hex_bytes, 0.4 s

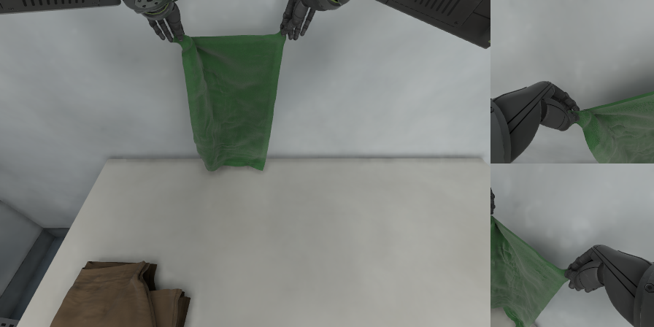R 93 183 542, -29 94 18, -17 -23 96, 0, tips 19 45 101, 18 53 108, 4 33 99, -11 38 102, -23 40 92. L -145 185 539, 12 92 36, 36 30 -88, 0, tips 12 -37 103, 18 -50 106, 4 -49 107, -10 -41 102, -23 -43 92. Base. Head 0 49. Camera 1500, 0 75 66, 100 0 0

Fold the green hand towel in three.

55F65D7C4809807803FFF800800800800800800800800800800800800800800800A23A218B57EC7FF809FFA800800800800800800800800800800800800800800800800800800800800
